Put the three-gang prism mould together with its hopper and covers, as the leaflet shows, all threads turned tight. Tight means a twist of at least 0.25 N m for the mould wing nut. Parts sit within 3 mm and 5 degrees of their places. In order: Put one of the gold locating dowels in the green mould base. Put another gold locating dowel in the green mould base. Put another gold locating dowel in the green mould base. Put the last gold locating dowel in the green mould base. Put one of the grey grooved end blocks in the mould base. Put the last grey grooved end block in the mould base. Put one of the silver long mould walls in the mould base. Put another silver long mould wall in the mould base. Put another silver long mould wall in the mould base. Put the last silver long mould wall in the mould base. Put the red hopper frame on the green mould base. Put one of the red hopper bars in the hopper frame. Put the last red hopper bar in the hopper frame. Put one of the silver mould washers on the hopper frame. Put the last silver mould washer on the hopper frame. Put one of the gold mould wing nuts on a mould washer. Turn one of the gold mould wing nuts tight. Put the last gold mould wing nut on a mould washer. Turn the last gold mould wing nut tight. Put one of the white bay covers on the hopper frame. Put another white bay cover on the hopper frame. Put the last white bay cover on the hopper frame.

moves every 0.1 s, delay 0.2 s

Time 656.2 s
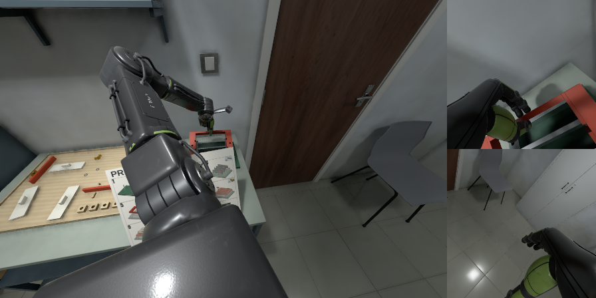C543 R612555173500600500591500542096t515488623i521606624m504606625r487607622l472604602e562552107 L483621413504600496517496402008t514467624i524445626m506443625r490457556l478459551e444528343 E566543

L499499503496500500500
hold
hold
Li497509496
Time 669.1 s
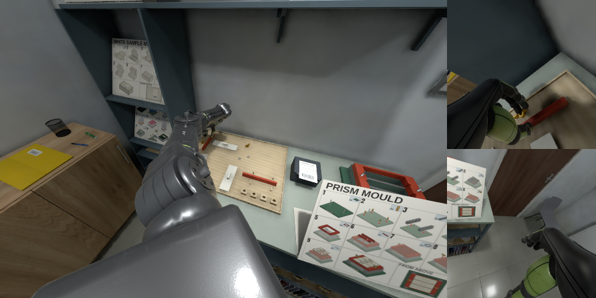C543 R611555173500600500591500542096t515488623i521606624m504606625r487607622l472604602e562552107 L477641431499600500593501464022t515472625i524434626m506435625r490460566l479461559e470574354 E566543

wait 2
Le501494502
L501498500e502490502
Le502490502
hold
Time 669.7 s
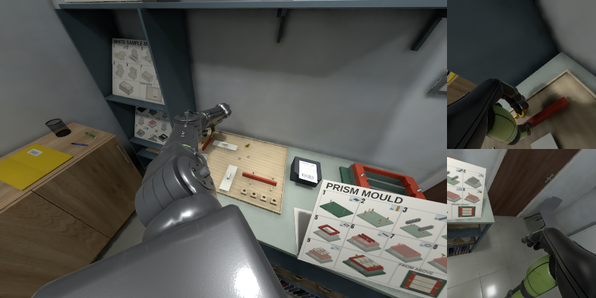C543 R611555173500600500591500542096t515488623i521606624m504606625r487607622l472604602e562552107 L478641432499600500593501464022t515472625i524434626m506435625r490460566l479461559e470572355 E566543

L499498499e500492501
Le501490502
hold
Le502493501
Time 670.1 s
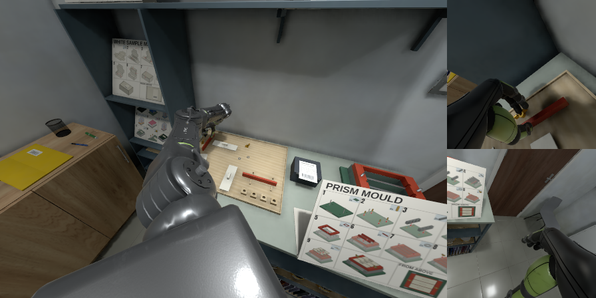C543 R611555173500600500591500542096t515488623i521606624m504606625r487607622l472604602e562552107 L478641432499600500593501464022t515472625i524434626m506435625r490460566l479461559e471569356 E566543

hold
L500498500e503493501
Le504492501
L500497500
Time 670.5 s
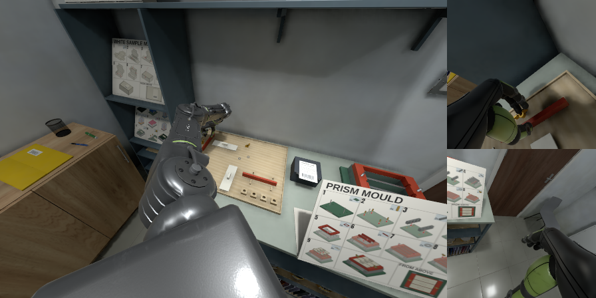C543 R611555173500600500591500542096t515488623i521606624m504606625r487607622l472604602e562552107 L478641431499600500593501464022t515472625i524434626m506435625r490460566l479461559e472566356 E566543

Le502494500
Le504491501
hold
L500498499500501500500e503493501
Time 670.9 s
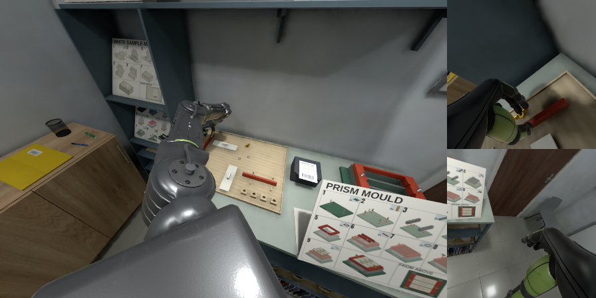C543 R611555173500600500591500542096t515488623i521606624m504606625r487607622l472604602e562552107 L478641431499600500593501464022t515472625i524434626m506435625r490460566l479461559e473563357 E566543

Le504492501
hold
hold
hold
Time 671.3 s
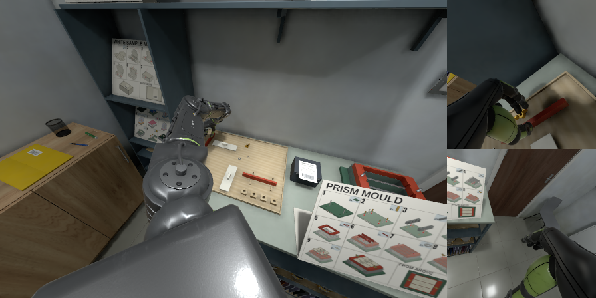C543 R611555173500600500591500542096t515488623i521606624m504606625r487607622l472604602e562552107 L478641431500600500593500463022t515472625i524434626m506435625r490460566l479461559e475561357 E566543

L499507496501499499500
L499516494501499498500
L499518496
L500515498
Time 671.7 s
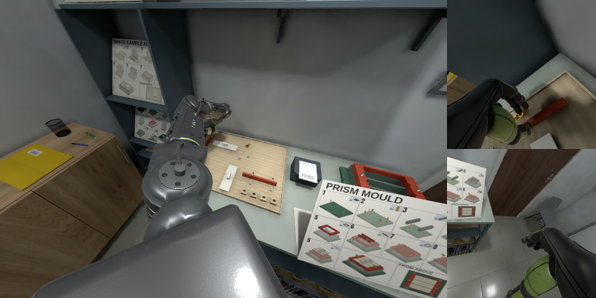C543 R611555173500600500591500542096t515488623i521606624m504606625r487607622l472604602e562552107 L477645430501600501593499464022t515472625i524434626m506435625r490460566l479461559e474562357 E566543

L500508499
hold
L500499499
hold
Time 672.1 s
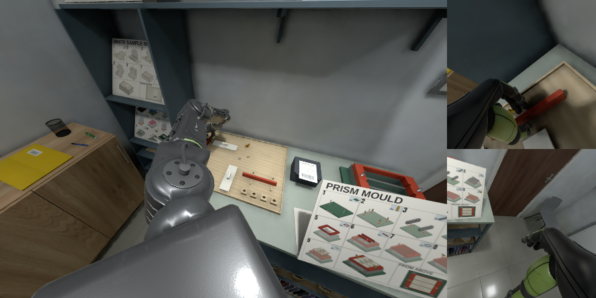C543 R611555173500600500591500542096t515488623i521606624m504606625r487607622l472604602e562552107 L477649430501600501593499464022t515472625i524434626m506435625r490460566l479461559e476564357 E566543

hold
hold
Lt500494500i500506500m500505500
hold
Lt500494500i500506500m500505500
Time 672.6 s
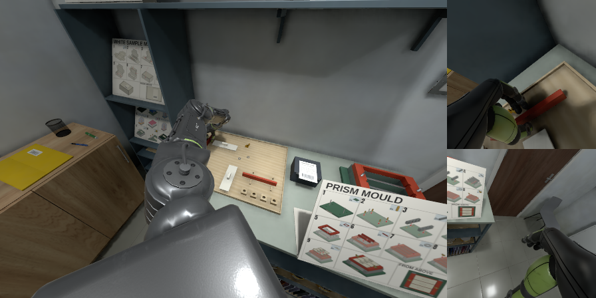C543 R611555173500600500591500542096t515488623i521606624m504606625r487607622l472604602e562552107 L477649430501600501593499464022t515472625i524435626m506435625r490460566l479461559e477565357 E566543

Lt500494500i500506500m500505500
Lt500494500i500506500m500505500
Lt500499500i500507500m500505500
Lt500495498i499504498m500501499
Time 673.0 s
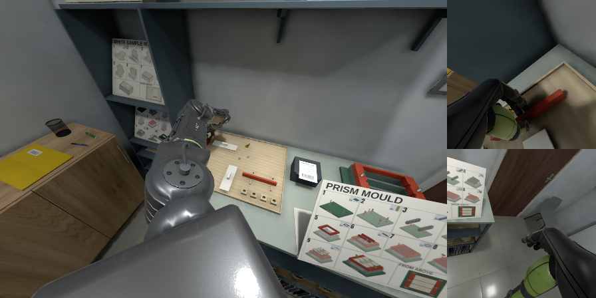C543 R611555173500600500591500542096t515488623i521606624m504606625r487607622l472604602e562552107 L477649430501600501593499464008t515465625i524442626m506442626r490460566l479461559e477565357 E566543

Lt501489496i498505497m500503498r500500499l500499499
Lt501482494i498506497m500505497r500500497l500500497
Lt502483494i498508497m500506497l501500497
L500496499r500500497l501500497
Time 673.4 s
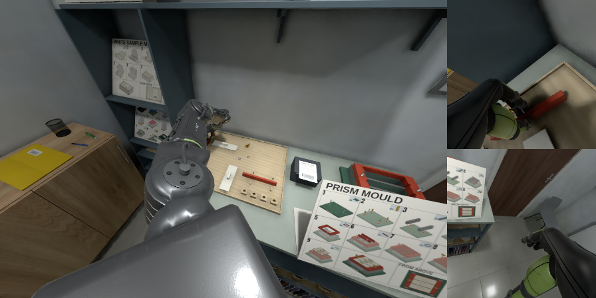C543 R611555173500600500591500542096t515488623i521606624m504606625r487607622l472604602e562552107 L477649430501600501593499464006t515464625i524444626m506443625r490460565l479461559e477565357 E566543

L500487499m499507497r500500497
L502476498500501500500t502485495l500500498
L510468496500506500500r500500497l500500498
L519466494500511500500
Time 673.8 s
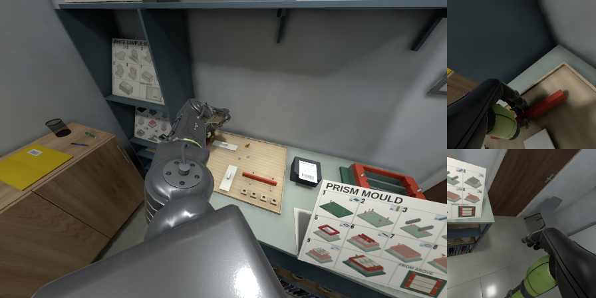C543 R611555173500600500591500542096t515488623i521606624m504606625r487607622l472604602e562552107 L478645430501600501593499464005t515463624i524443626m506443625r490460561l479461555e473561357 E566543

L526473492500515500500i499509497r500499497l500499498
L530481491500517500500
L531485490500518500500
L531486490500518500500r499499499l500499499
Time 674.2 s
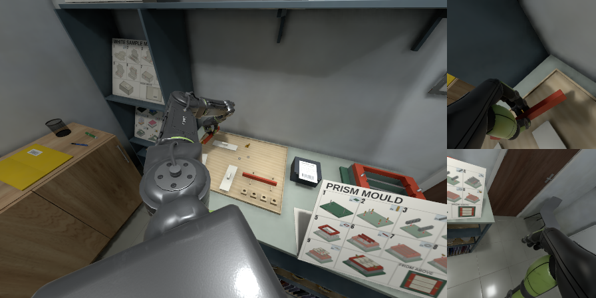C543 R611555173500600500591500542096t515488623i521606624m504606625r487607622l472604602e562552107 L487634428501600501585499448005t515463625i524444626m506443625r491459558l479460553e466556356 E566543

L531486490500518500500
L532485491500518500500
L531485491500518500500r500499499l500499499
L531486490499518500500
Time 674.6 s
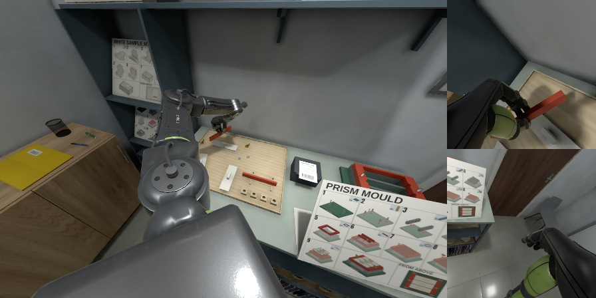C543 R611555173500600500591500542096t515488623i521606624m504606625r487607622l472604602e562552107 L501628424501600501567500426005t515463625i525444626m506443625r490458557l478459552e463555355 E566543

L531485490499518500500
L531485490500518500500
L530485490500518500500
Re500501500 L531486490500517500500e506494501
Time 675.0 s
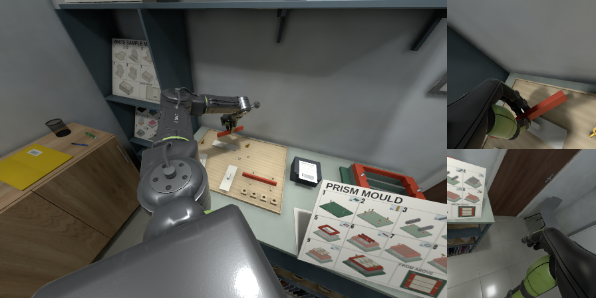C543 R611555173500600500591500542096t515488623i521606624m504606625r487607622l472604602e562552107 L515622420500600500544500410005t515463625i525444626m506443625r490458556l478458551e464554356 E566543

L530491491500517500500
L527498492500515500500
L515508494500510500500
L506514497
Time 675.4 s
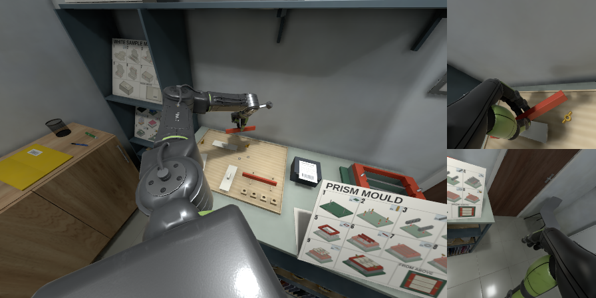C543 R611555173500600500591500542096t515488623i521606624m504606625r487607622l472604602e562552107 L529618416500600500517500401005t515463625i525444626m506443625r490458556l478458551e467553357 E566543

L501510499500501500500
hold
L499499499
hold
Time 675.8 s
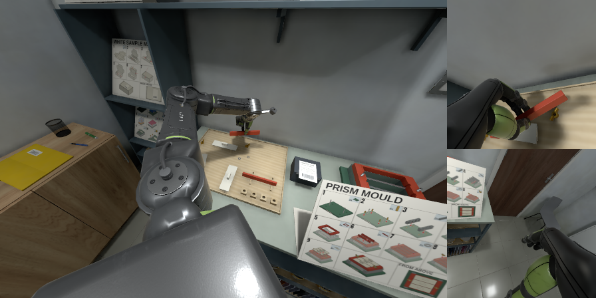C543 R611555173500600500591500542096t515488623i521606624m504606625r487607622l472604602e562552107 L531623415500600500513500401005t515463625i525444626m506443625r490458556l478458551e468553357 E566543

L499498499
hold
B503498495
Lt503485495m500508496 B512492482
B523483464
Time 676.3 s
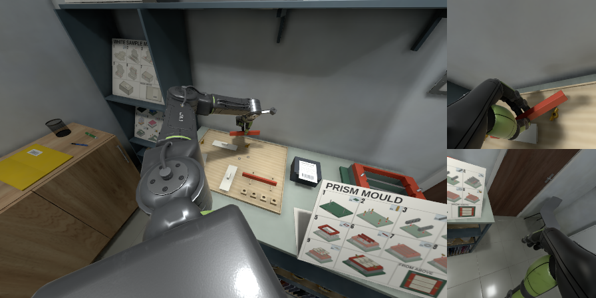C543 R612555173500600500591500542096t515488623i521606624m504606625r487607622l472604602e563552107 L531623415500600500513500401005t515463625i525444626m506443625r490458556l478458551e469553357 E566543

B532475449
B537471441
B538470442
B533474448
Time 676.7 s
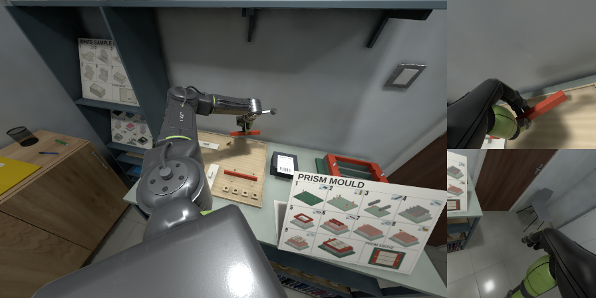C543 R612556172499600500591501541096t515488623i521606624m504606625r487607622l472604602e562552108 L532622414500600500513500401005t516463625i525444626m507443625r490458556l478458551e462553356 E566543

B524481461
B512491479
B507496489
B514495481
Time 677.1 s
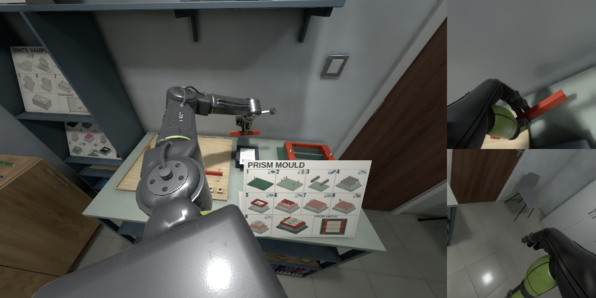C543 R610556173499600500591500542096t515488623i521606624m504606625r487607622l472604602e559552108 L529622415499600500513500401005t516463625i525444626m507443625r490458556l478458551e464553357 E566543

B527489464
B538484449
B544481441
B544480441
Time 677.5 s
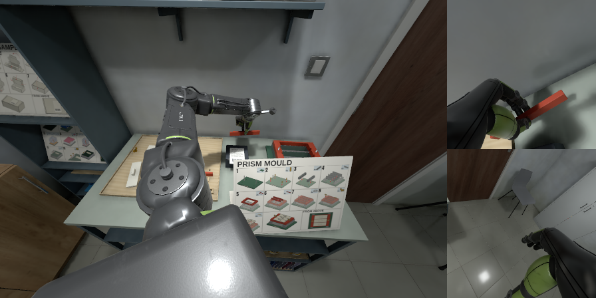C543 R613554173501600500591500542096t515488623i521606624m504606625r487607622l472604602e566552106 L533623415501600500513500401005t516463625i525444626m507443625r490458556l478458551e472553356 E566543

B538483449
B528488462
B514494480
hold
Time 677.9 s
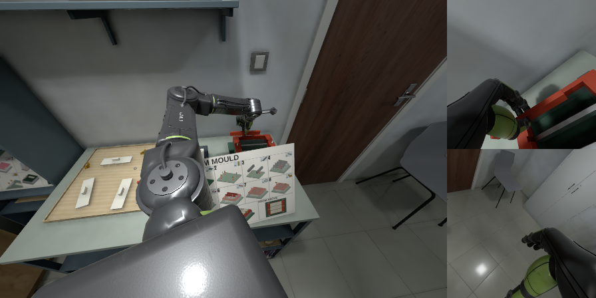C543 R610556172499600500591501542096t515488623i521606624m504606625r487607622l472604602e559552107 L530623415499600500513500401005t516463625i525444626m507443625r490458556l478458551e464553357 E566543

hold
hold
hold
hold
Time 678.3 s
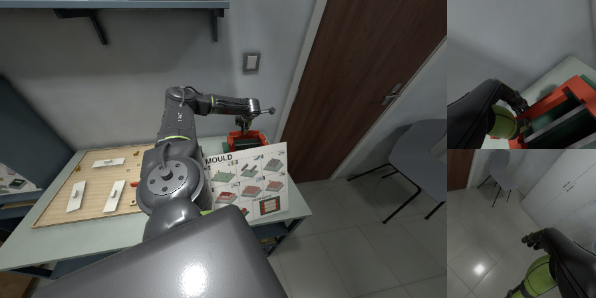C543 R611555173500600500591500542096t515488623i521606624m504606625r487607622l472604602e563552107 L531622415500600500513500401005t516463625i525444626m507443625r490458556l478458551e469553357 E566543

hold
hold
hold
L499499499
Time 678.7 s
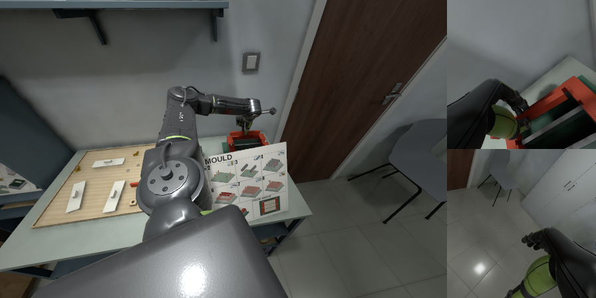C543 R611555173500600500591500542096t515488623i521606624m504606625r487607622l472604602e562552107 L531623415500600500513500401005t516463625i525444626m507443625r490458556l478458551e468553357 E566543

L501505498
L503511497
L503508498
R500500499 Lt504485495i497509496r500499500
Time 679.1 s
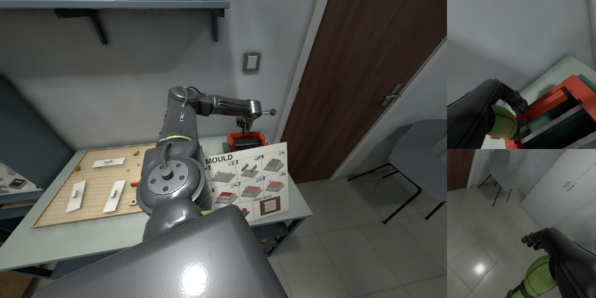C543 R611555173500600500591500542096t515488623i521606624m504606625r487607622l472604602e562552107 L532625415500600500513500401005t516463625i525444626m507443625r490458556l478458551e470554357 E566543

hold
hold
L502501497494499500500
L505504496488499500500
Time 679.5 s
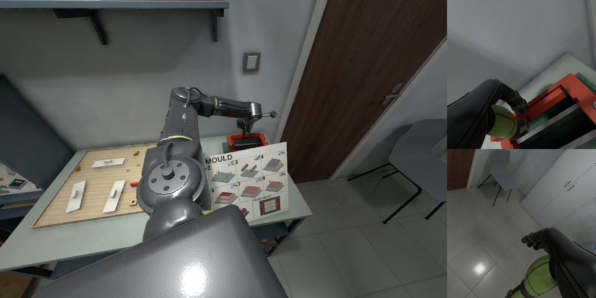C543 R611555173500600500591500542096t515488623i521606624m504606625r487607622l472604602e562552107 L532626415500600500513500401005t517464625i524443626m507444625r490457556l478458551e470554357 E566543

L507504496487499500500
L506504496488499501500
L503504497t502485495m499506497
L500503499498500500500
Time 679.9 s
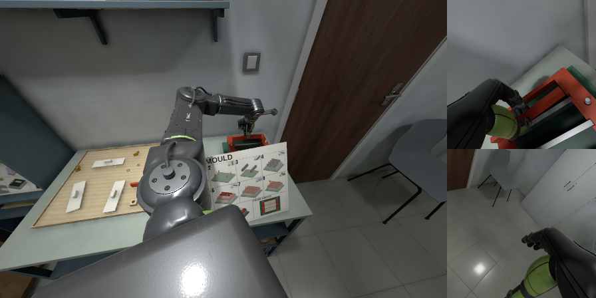C543 R611555173500600500591500542096t515488623i521606624m504606625r487607622l472604602e562552107 L535629412499598481515482403005t517464625i524443626m507444625r490457556l478458551e476554358 E566543

L499502500500498500500
L499501501500497499500
L500502501500498497500
L500503500501499496500
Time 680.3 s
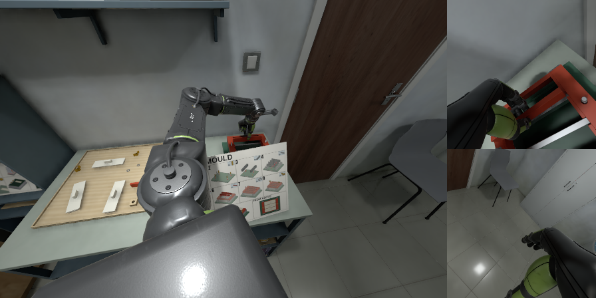C543 R611555173500600500591500542096t515488623i521606624m504606625r487607622l472604602e562552107 L535631413500598479517480404005t516464625i523444626m507443625r490457556l478458551e478555358 E566543

L499503500501501497500
L499503501501503499500
L499503501504503500500
L499504499508501501500
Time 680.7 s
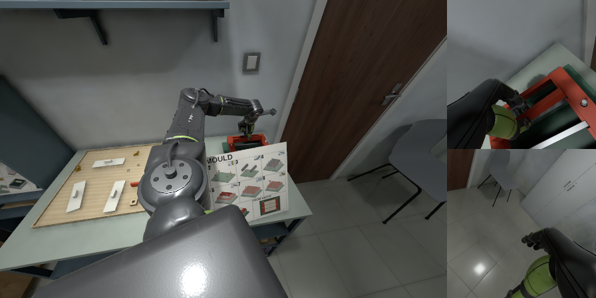C543 R612555173500600500591500542096t515488623i521606624m504606625r487607622l472604602e562552108 L536631414504598481515480403005t516464625i523444625m507444625r490457556l478458551e477555358 E566543

L499505496512500501500t501484495
L499505494514499501500
L499505495509499500500i499508498m499505498
L499505498503500500500
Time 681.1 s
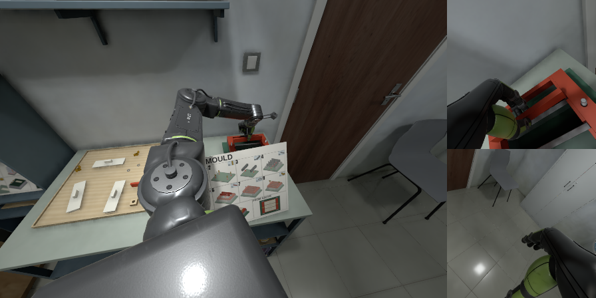C543 R611555173500600500591500542096t515488623i521606624m504606625r487607622l472604602e562552108 L536632413503600499515498401005t516464625i523444625m507444624r490457556l478458551e473555358 E566543

hold
hold
R500499501 L499499499
L498493499500500500500
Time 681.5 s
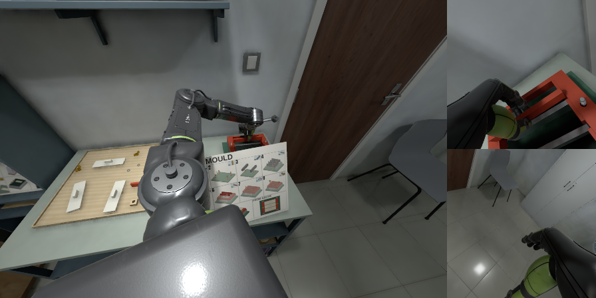C543 R611555173500600500591500542096t515488623i521606624m504606625r487607622l472604602e562552108 L536632413504600500515499401005t516464625i524444626m506444624r490457556l478458551e473555358 E566543

L497488500501500500500
L495486500502500500500
L492489500502500500500
L489493501502500501500
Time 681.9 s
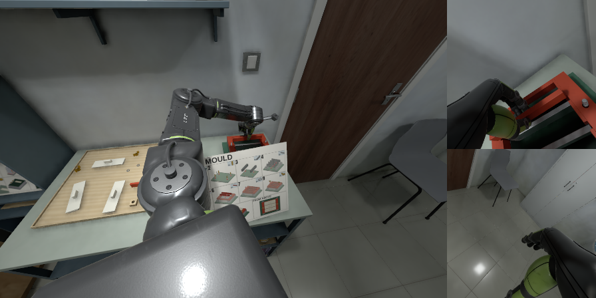C543 R612555173500600500591500542096t515488623i521606624m504606625r487607622l472604602e562552107 L534628412503600501515501401005t516464625i524444626m506443625r490457556l478458551e470555357 E566543

L493496501
hold
hold
L502500499496500501500
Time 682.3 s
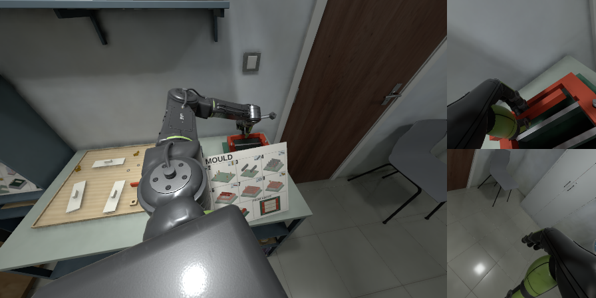C543 R612555173500600500591500542096t515488623i521606624m504606625r487607622l472604602e562552107 L532627413503600503515502401005t516464625i524444626m506443625r490457556l478458551e468555357 E566543

L504502499492501502500
L505503500489501502500
L506504500487501503500
L506504500489501503500e520497503
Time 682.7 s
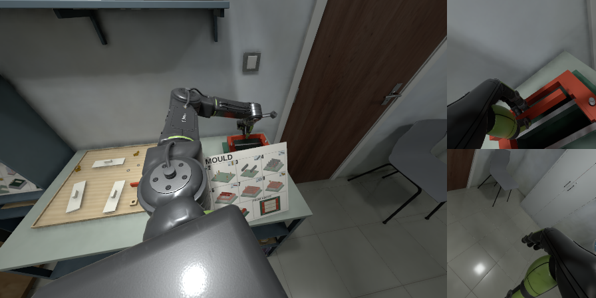C543 R612555173500600500591500542096t515488623i521606624m504606625r487607622l472604602e562552107 L533628413500600492514492401005t516464625i524444626m506443625r490457556l478458551e472555357 E566543

L505503499492501502500
L502501499495500501500
L499502499
L499502500500498500500
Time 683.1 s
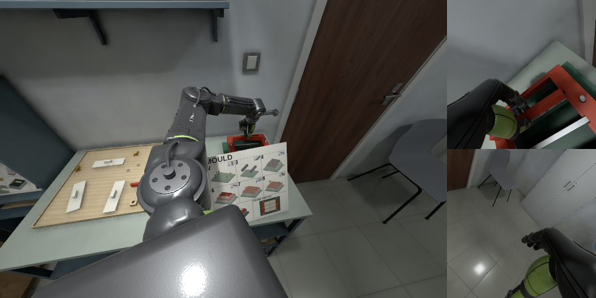C543 R611555173500600500591500542096t515488623i521606624m504606625r487607622l472604602e562552107 L535630412497598479514479403005t516464625i524444626m506443625r490457556l478458551e479554358 E566543

L499502502501497499500
L500503501501498497500
L501503500501499496500
L500502500500502497500
